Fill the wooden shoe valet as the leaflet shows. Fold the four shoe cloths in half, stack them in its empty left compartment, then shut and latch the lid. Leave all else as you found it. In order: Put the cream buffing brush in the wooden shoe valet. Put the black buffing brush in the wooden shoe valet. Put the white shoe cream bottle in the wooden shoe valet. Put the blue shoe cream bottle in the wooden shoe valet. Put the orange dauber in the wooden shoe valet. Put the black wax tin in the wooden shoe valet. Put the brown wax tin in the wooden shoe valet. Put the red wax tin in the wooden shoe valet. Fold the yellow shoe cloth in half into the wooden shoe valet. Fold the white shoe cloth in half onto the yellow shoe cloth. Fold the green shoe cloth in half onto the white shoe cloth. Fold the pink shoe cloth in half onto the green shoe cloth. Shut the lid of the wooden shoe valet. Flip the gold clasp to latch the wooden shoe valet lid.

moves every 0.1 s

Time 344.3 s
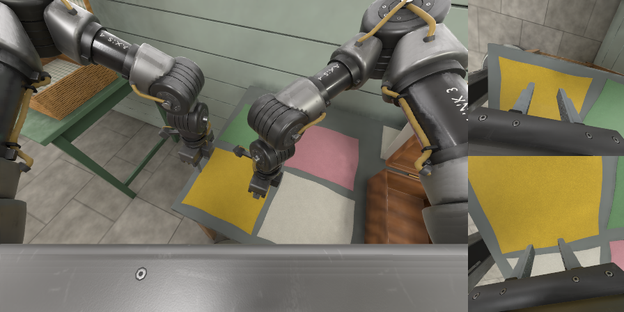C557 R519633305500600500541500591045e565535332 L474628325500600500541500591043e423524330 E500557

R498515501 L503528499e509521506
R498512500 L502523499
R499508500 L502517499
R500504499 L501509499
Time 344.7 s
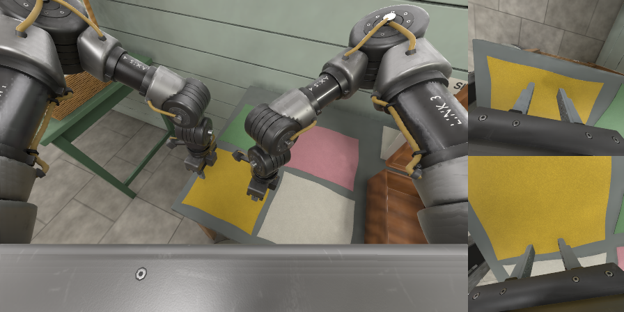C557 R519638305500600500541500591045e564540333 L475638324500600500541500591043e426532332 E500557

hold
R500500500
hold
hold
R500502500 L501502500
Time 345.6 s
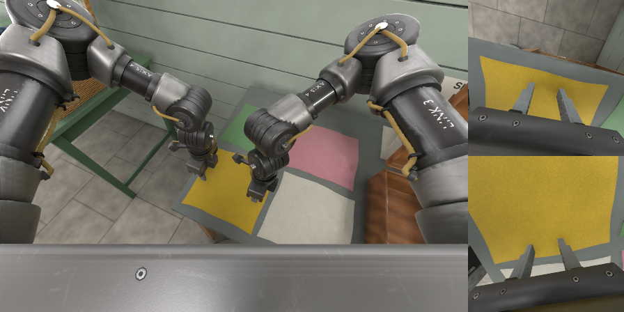C557 R519642305500600500541500591045e564543333 L475642324500600500541500591043e427536333 E500557

R500510500e497507500 L500509500
R500507499e499509500 L500507500
R501506499 L500506500
R500504500 L500504500
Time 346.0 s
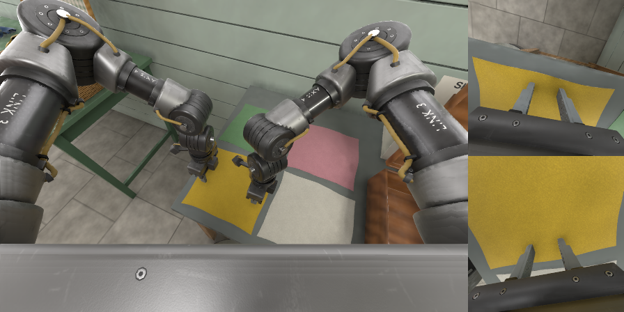C557 R519645305500600500540500591045e564546333 L475645324500600500540500591043e427538333 E500557

R500504500 L500504500
hold
hold
R501503500500500500493 L500503500500500500495
R501502500500500500490 L500502500500500500490
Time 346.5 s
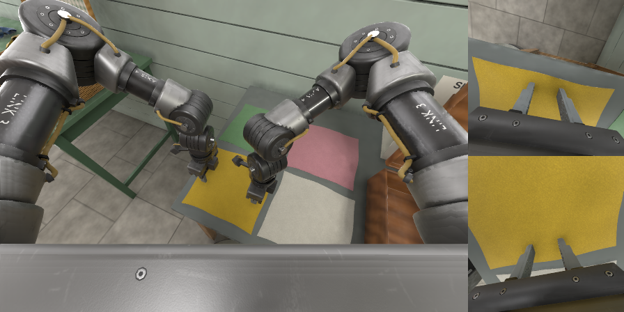C557 R519645305500600500540500591044e564546333 L475645325500600500540500591043e428538334 E500557

hold
hold
R500502501500500500497
hold
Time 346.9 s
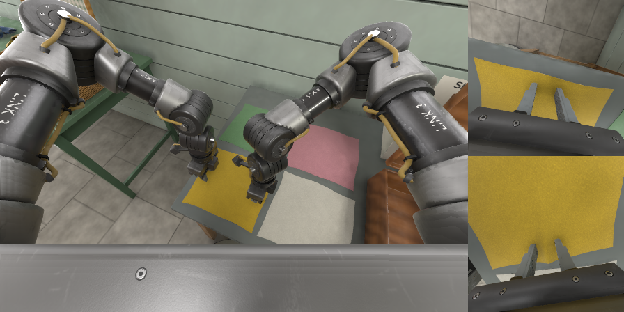C557 R519645305500600500540500591034e564546333 L475645325500600500540500591034e428538333 E500557

hold
R500502500500500500494 L500502500500500500493
hold
hold
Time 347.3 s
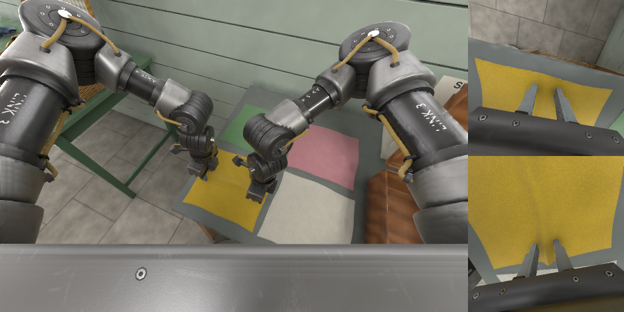C557 R519645305500600500540500591028e563546333 L475645325500600500540500591032e428538333 E500557

hold
R501502500500500500494 L500502500500500499494
hold
hold
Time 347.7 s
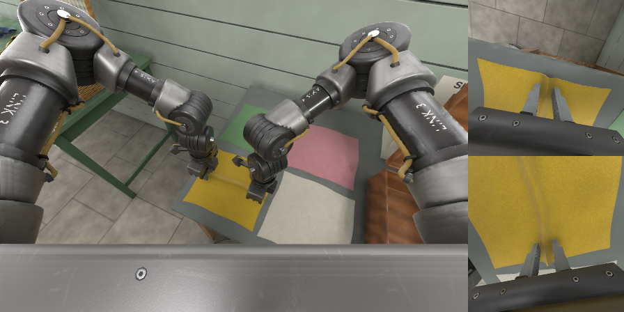C557 R519645305500600500540500591023e564546333 L475645325500600500540499591023e427538333 E500557

hold
R501502501500500500494 L500502501499500500495
hold
L500502500500500500500
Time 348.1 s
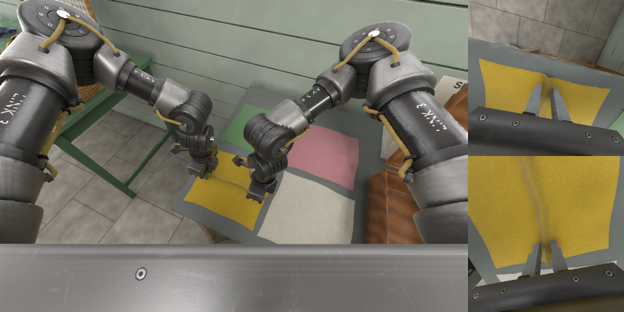C557 R519645305499600500540500592018e564546333 L475645325500600500540500591019e427538333 E500557

L500502500
R500502500500500499494 L500502500500500500494
hold
R500502500500500500500
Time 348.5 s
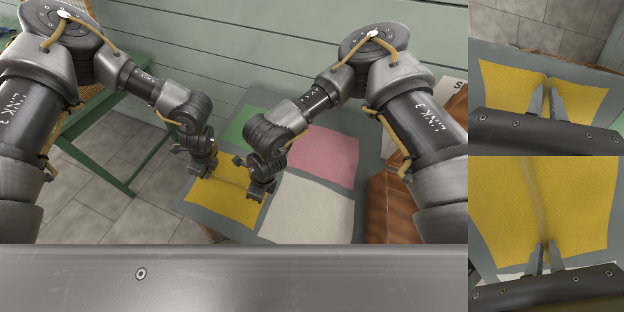C557 R518645305500600500540500592013e563546333 L475645325500600500540500591014e427538333 E500557

hold
R501502501500500500495 L500502500500500500495
hold
hold
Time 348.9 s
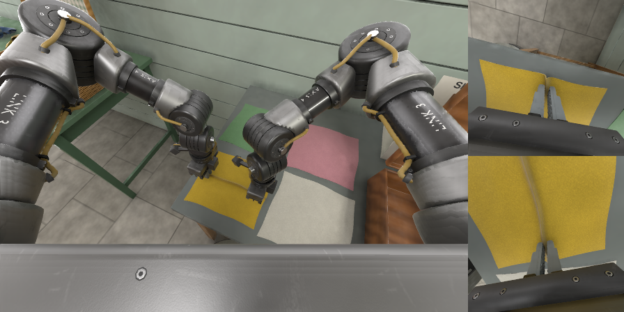C557 R519645305500600500540500592006e563546333 L475645325500600500540500591008e428538333 E500557

hold
R501502500500500500495 L500502500500500500495
hold
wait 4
R501499501500501500500 L500499500499501500500
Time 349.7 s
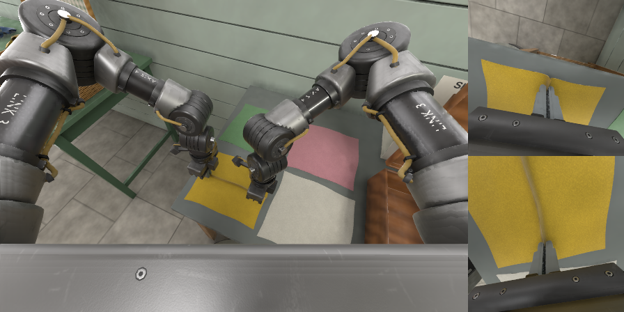C557 R519645305500600500540500592002e563546333 L475645325500600500540500591003e428538333 E500557

R501495501500502500500 L500495500
R500489500 L500489501499501500500
R500484499 L500484500
R500482500 L500482500
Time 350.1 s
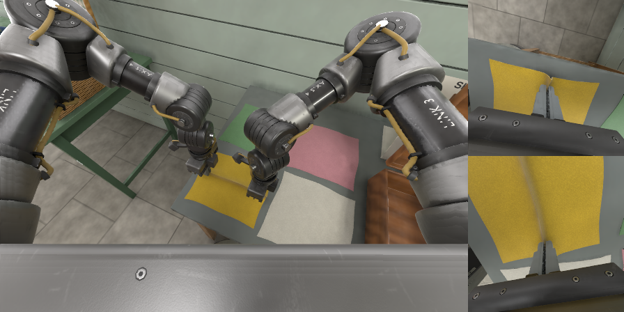C557 R519641305500600500542500591002e564542333 L475641324500600499542501591003e427535332 E500557

R500483500 L499483500
R500483500 L500484500
R500483500499500500500 L500483500
R500483500 L500482500
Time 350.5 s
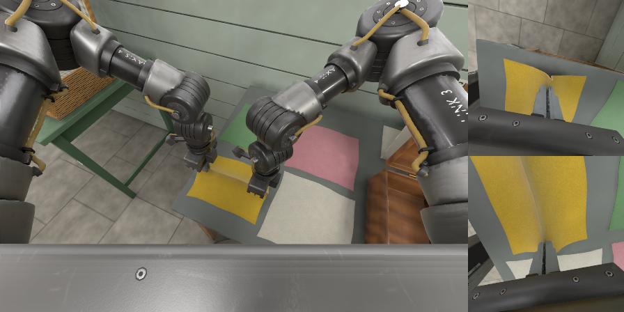C557 R519633305500600500542500591002e565536332 L475633324500600499541500591003e426529331 E500557

R500482499 L500482500
R500480500 L500481500e500480495
R500479500 L500478500e499478494
R500478500 L500477500
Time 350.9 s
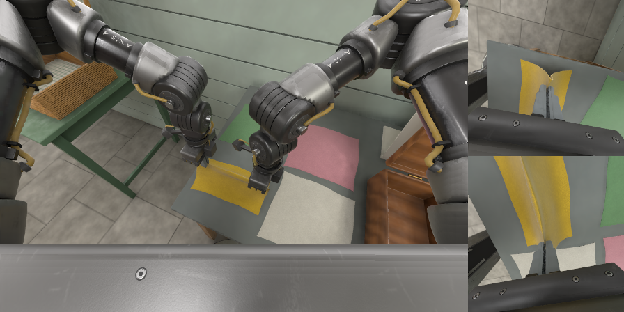C557 R519626305500600500542500591002e566529331 L475626325500600500542500591003e425522330 E500557

R500478499e502476494 L500477499
R500477500 L499478500
R500477500 L499478501
R497479501500501499500 L497480503500501500500
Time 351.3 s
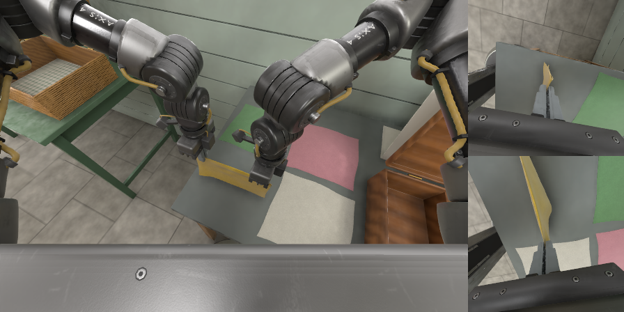C557 R518615305500600500542500591002e568519328 L475616325500600499542500591003e423515327 E500557

R494482502500503499500 L495481507500502500500
R488486504500505500500 L491486511500504500500
R483490506500506500500 L487490515500506500500
R480494507499507500500 L485495517500507500500
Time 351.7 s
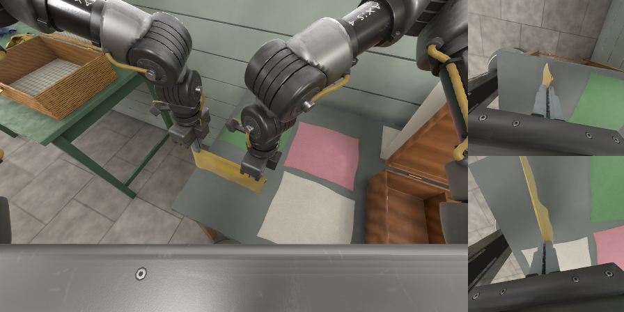C557 R513610307500600500548500588002e565514327 L471610330500600499548500588003e418511325 E500557

R479497507500507500500 L484497518500508500500
R478498508500507500500 L485498519500508501500
R479498507500507500500 L485498518500507501500
R479498507500508500500 L486498518501507500500
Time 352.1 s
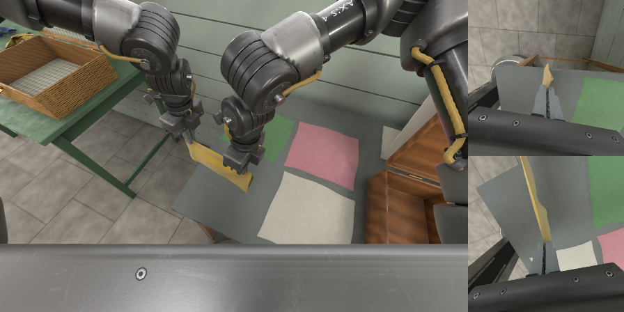C557 R504609310500600499557500582002e558514327 L465609337500600499557501582003e413510323 E500557

R479499508500508500500 L486498518501508500500
R478499508500507500500 L485498518500508500500
R478498508500507500500 L486498518500507500500
R478498508501508500500e482499497 L486498517500507500500
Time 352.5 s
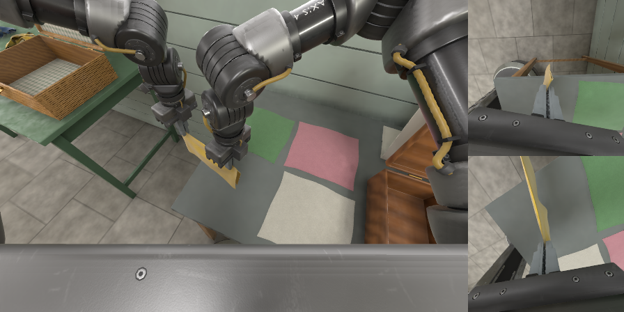C557 R495609313501600499565500576002e551515326 L459609344500600499565501576003e409511322 E500557

R479498507501508500500e482498496 L486498517501507500500
R483498506500506500500e486499497 L489499514501506500500
R487499504500504500500e490500498 L492499510500505500500
R494500503
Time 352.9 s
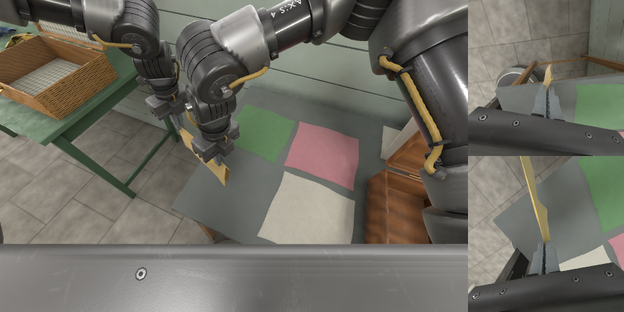C557 R489608316501600500571500570002e545515325 L455608350500600499571500570003e407510322 E500557

hold
L500500500
hold
L500500500
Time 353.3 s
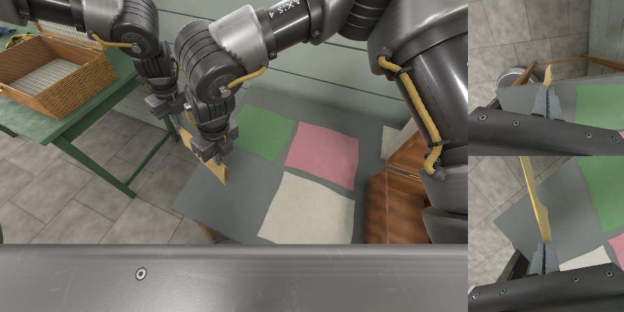C557 R489608316501600500571500570002e544515325 L455608350500600499571500570003e407510322 E500557

hold
hold
hold
hold
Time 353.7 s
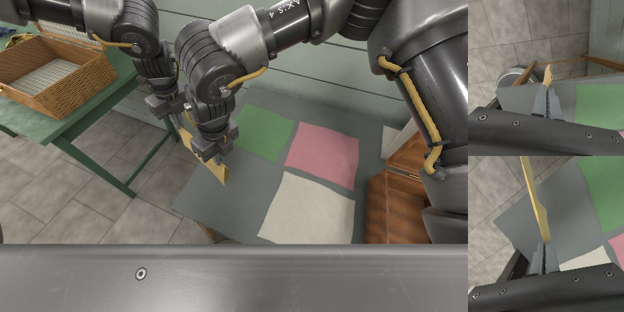C557 R489608316501600500571500570002e544515325 L455608350500600499571500570003e407510322 E500557

hold
hold
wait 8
B500500497
B500500490
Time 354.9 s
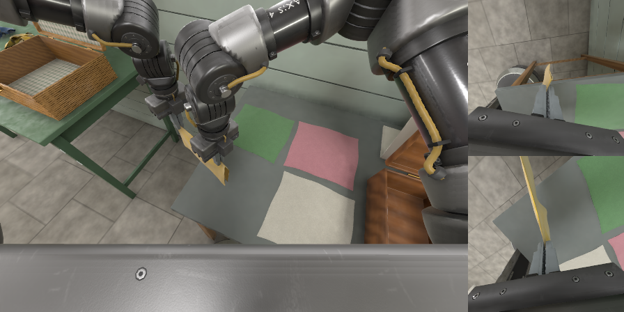C557 R489608316501600500571500570002e544515325 L455608350500600499571500570003e407510322 E500557

B500500481
B500500473
R502499500500501501500 B500500466
B500500458
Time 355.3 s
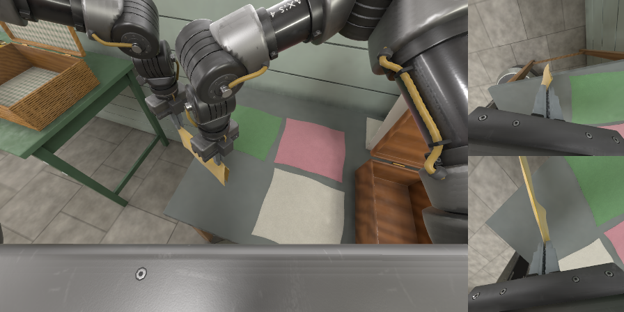C557 R489608316500600500572500570002e543515325 L455608350500600499571500570003e406510320 E500557

R501500499 L501500500 B500500451
B500500445
L501499501 B500500439
L501499501 B500500433
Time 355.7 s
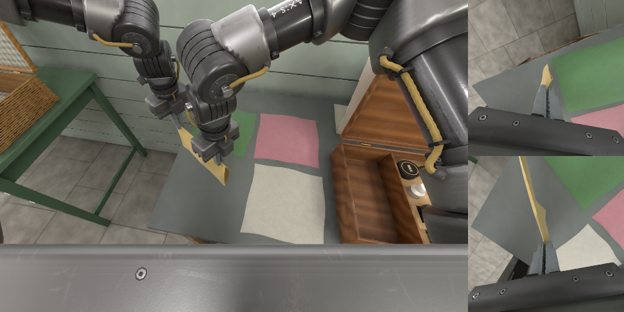C557 R489608316500600500572500570002e543515326 L455608350500600499571500570003e405511319 E500557

B500500429
L501500500 B500500426
B500500423
B500500419
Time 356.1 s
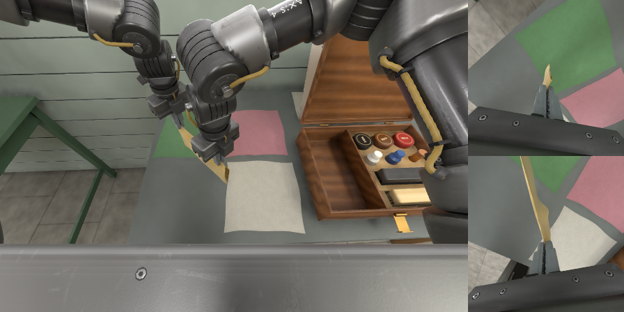C557 R489608316500600500572500570002e542515326 L455608350500600499571500570003e405511319 E500557

B500500418
R502500500 B500500418
B500500418
B500500420
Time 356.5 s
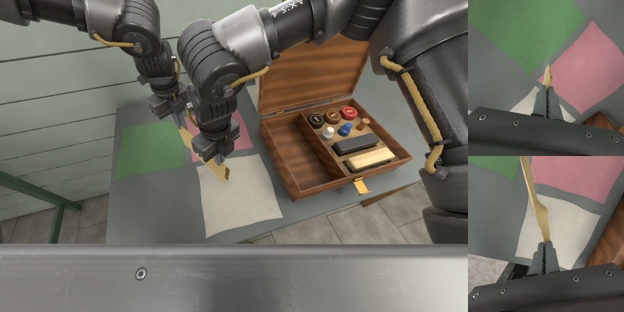C557 R489608316500600500572500570002e542515326 L455608350500600499571500570003e404511319 E500557

R500499499 L500499499 B500500422
B500500423
B500500427
L500500500 B500500432
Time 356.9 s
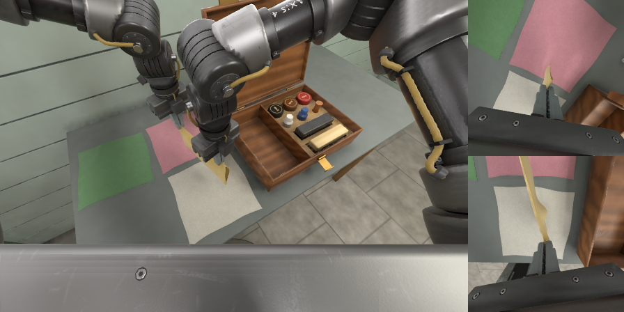C557 R489608316500600500572500570002e545515325 L455608350500600499571500570003e407510322 E500557

B500500436
R499500499 B500500441
B500500448
B500500455
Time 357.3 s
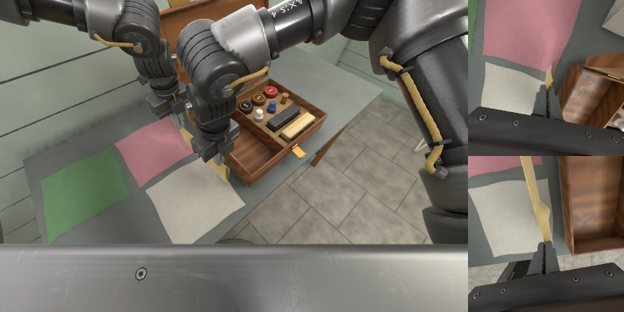C557 R489608316500600500572500570002e543515326 L455608350500600499571500570003e406510320 E500557

B500500462
L498500499 B500500469
B500500477
B500500486
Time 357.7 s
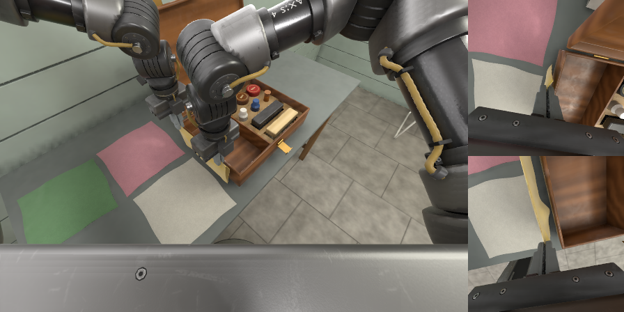C557 R489608316500600500572500570002e545515325 L455608350500600499571500570003e407511322 E500557

R499500499
hold
hold
hold
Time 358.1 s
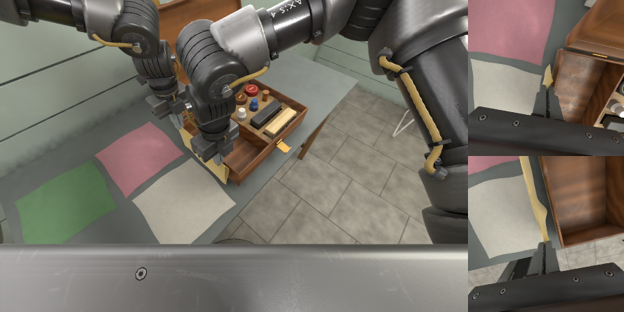C557 R489608316500600500572500570002e545515325 L455608350500600499571500570003e407511322 E500557

hold
hold
hold
hold
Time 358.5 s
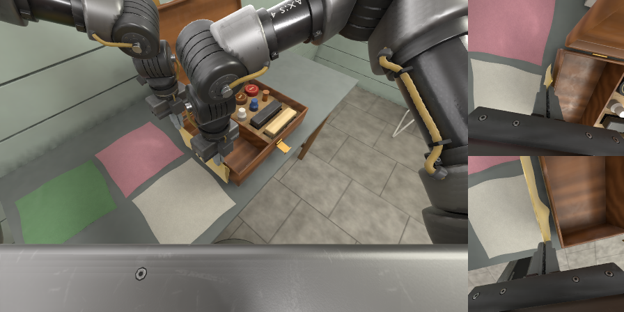C557 R489608316500600500572500570002e545515325 L455608350500600499571500570003e407511322 E500557

hold
hold
hold
hold
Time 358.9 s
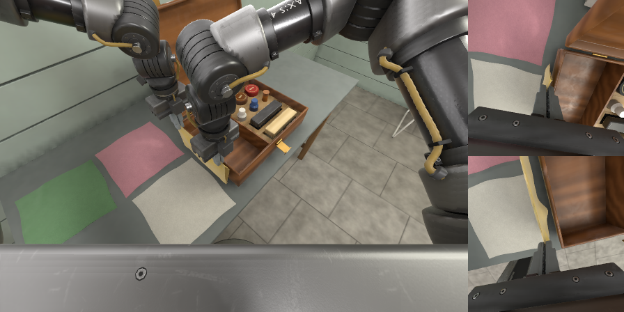C557 R489608316500600500572500570002e545515325 L455608350500600499571500570003e407511322 E500557

hold
hold
R502501503500499500500 L502501503
R505503507 L504503507501499501500
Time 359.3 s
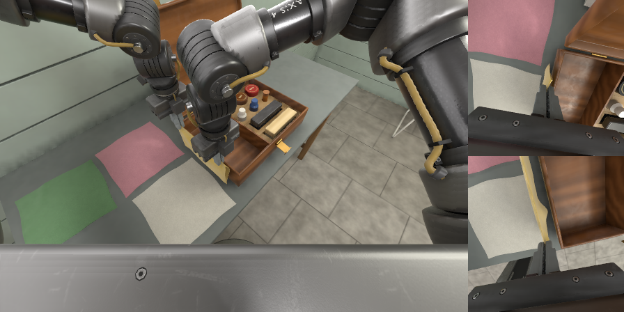C557 R489608317500600500571500570002e545515325 L456608351500600499571500570003e408511322 E500557

R508505512500499500500 L507505512
R510507516500499500500 L508506515
R510507518500499500500 L509507516500499500500
R510507518 L509507516
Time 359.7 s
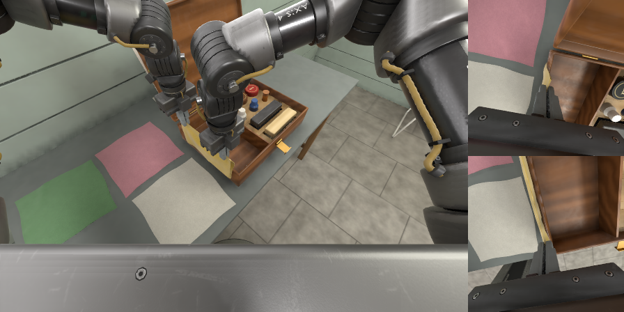C557 R493611323500600500570500571002e549517326 L459611356500600499570501571003e413513324 E500557

R510508516500499500500 L508508515
R510509515 L509509515501499500500
R510511514 L509511514
R509512513 L509512512
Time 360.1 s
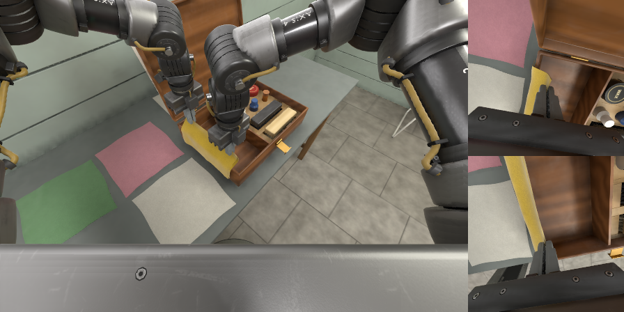C557 R497615329500600499570501572002e553520328 L463615362500600500569500572003e419517327 E500557

R509513511 L508513510
R508514509 L508514509
R508515508501499500500 L507514509
R508515508 L508515508
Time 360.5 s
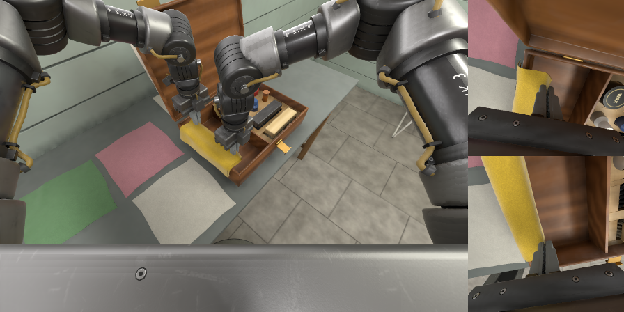C557 R500621333500600500569500572002e555524330 L466621366500600500569500572003e424522329 E500557

R508515508e503507502 L508516508
R508515508 L508516508
R508515508 L507515508
R508515508 L507515508
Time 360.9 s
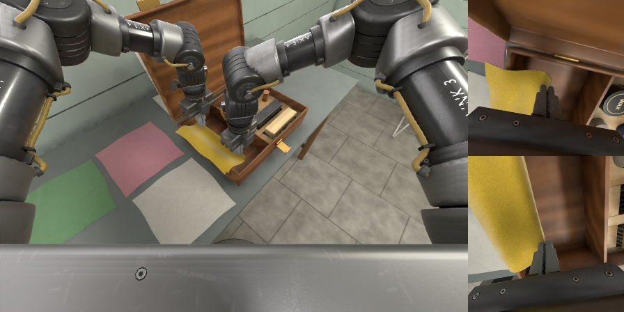C557 R503627337500600500569500572002e557528331 L469627369500600500569500572003e429527331 E500557

R508515508 L508515509
R508515508 L508515508
R508515508 L507514508
R507514507 L507513507
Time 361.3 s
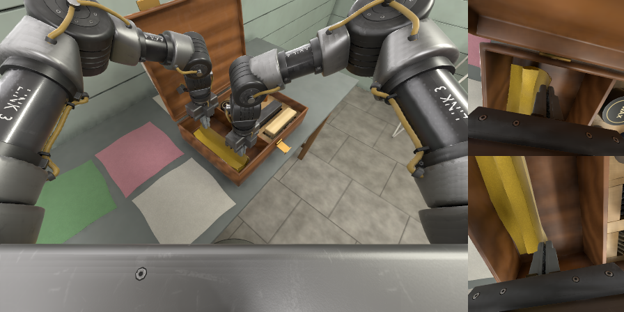C557 R506633339500600500569500572002e559533332 L472633372500600500569500572003e434533333 E500557

R507512507 L507513507
R507511506 L506512507
R507511506 L506511507
R506510507 L506509507
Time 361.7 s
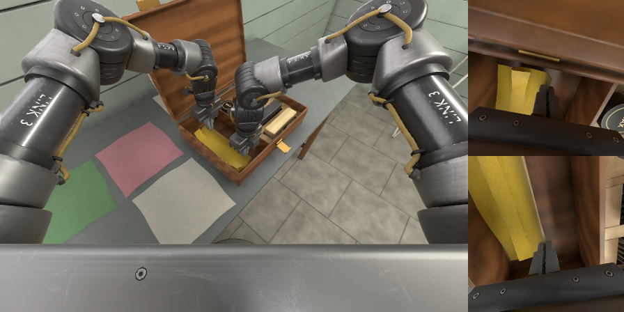C557 R509638342500600500569500572002e561536332 L475638375500600500569500572003e439538333 E500557

R506508507 L506508506
R506507506 L506507506
R507506506 L507506507
R507505506 L507505506
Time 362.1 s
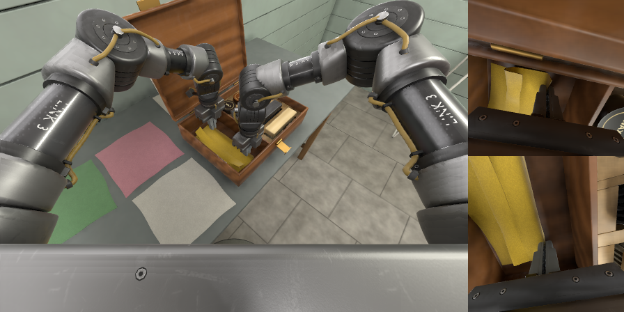C557 R512641345500600500569500572002e562539333 L478641378500600500569500572003e444542333 E500557

R506504505 L505504505
R504502504 L503503504
R502501502 L502501503
hold
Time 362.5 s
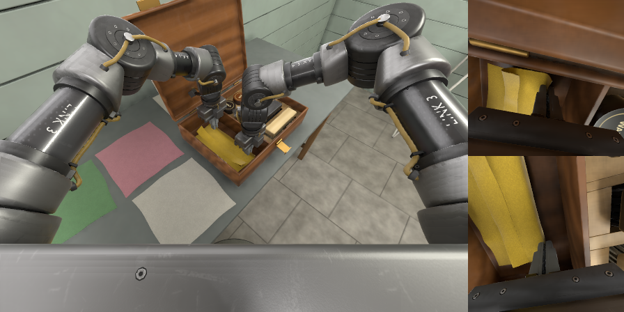C557 R513642347500600500569500572002e564540333 L479642380500600500569500572003e447544333 E500557

hold
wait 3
R499495499500501499500 L499496499
R498490498 L498490498
R497483497e497484498 L496483497
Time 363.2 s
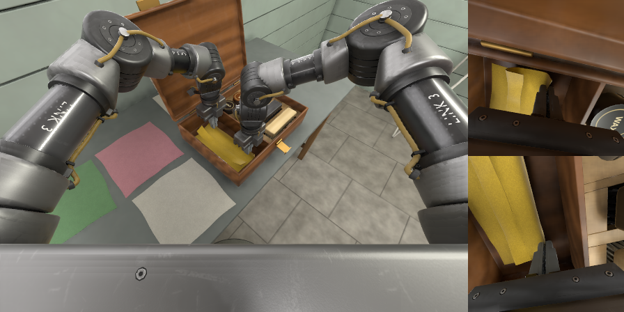C557 R513639346500600500570500572002e563538332 L478639379500600500569500572003e446542333 E500557

R496478496 L496478496
R496475495 L496475495
R496475495499500500500 L495475495
R496476495 L496476495
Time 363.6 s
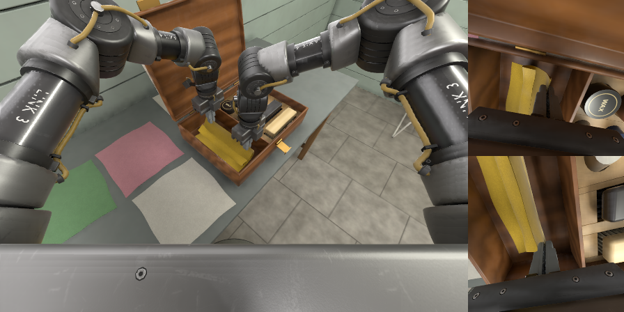C557 R511629345500600500570500572002e563531331 L476630377500600500569500572003e442534332 E500557

R495476495 L495476495
R494477494 L494477494
R492478492 L492478492
R491481491 L491481491
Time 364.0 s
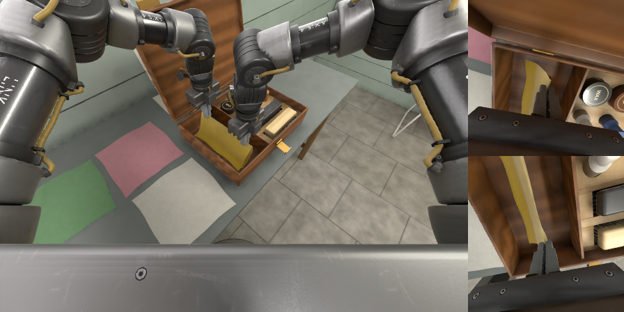C557 R508620342500600500570500572002e562524330 L474620375500600501569500572003e437526331 E500557

R490484490 L490484490
R490486489e493487496 L489486489
R489488488 L489487488
R489491487 L489490488
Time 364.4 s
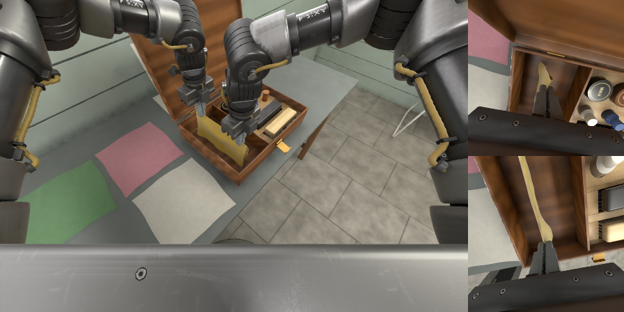C557 R504615337500600500570500572002e559520328 L470615370500600501569500572003e430520329 E500557

R488493487 L488493487
R489496489 L489496488
R490498489 L490498490
R491500490 L491500490
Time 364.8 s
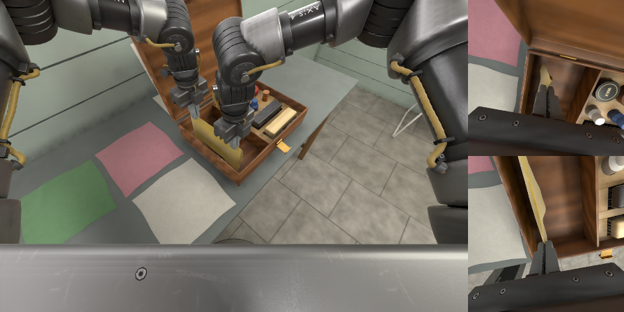C557 R499613333500600500570500572002e556519328 L465613366500600500569500572003e423517328 E500557

R491500490 L491501490
R491501490 L491501490
R491501490 L491501490
R492501492 L492501492
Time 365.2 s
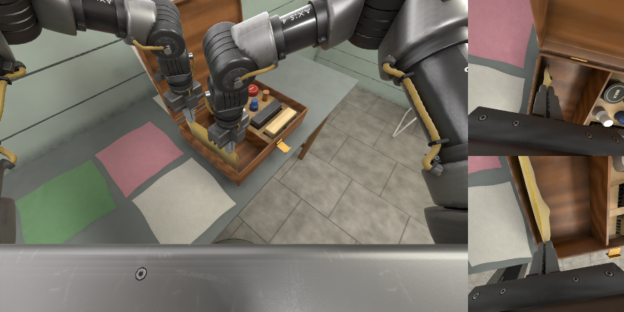C557 R496614329500600500570500572002e552519328 L461614362500600500569500572003e418517327 E500557

R494501494 L494500494
L497500497
hold
hold
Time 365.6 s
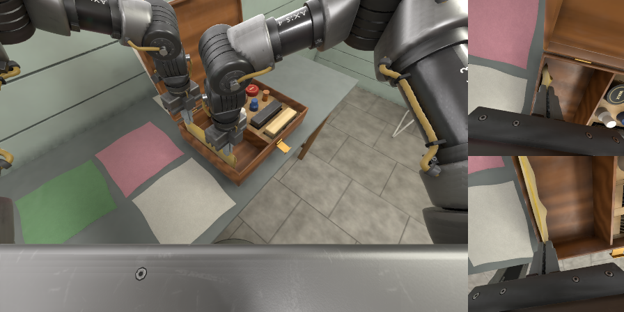C557 R495614328500600500570500572002e550519328 L460614361500600500569500572003e416516327 E500557

R500499499
hold
hold
R500500500
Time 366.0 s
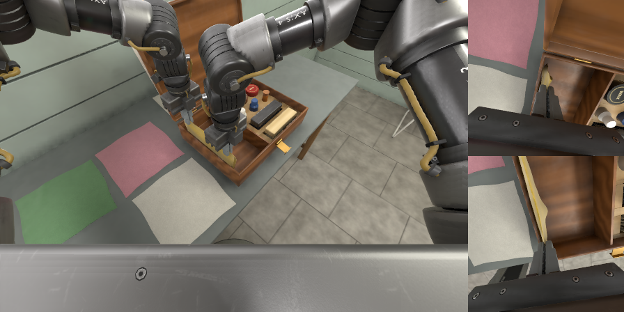C557 R495614328500600500570500572002e550519328 L460614361500600500569500572003e416517327 E500557

hold
hold
hold
hold
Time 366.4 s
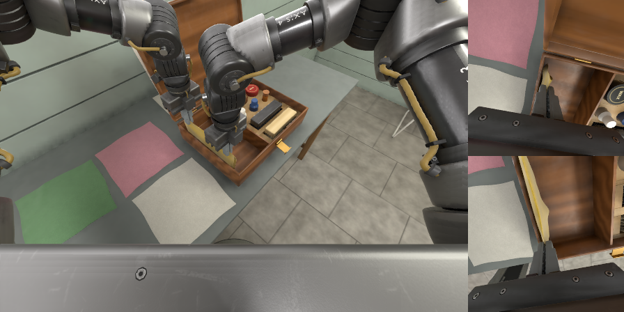C557 R494614328500600500570500572002e550519327 L460614361500600500569500572003e416517327 E500557

hold
hold
hold
hold
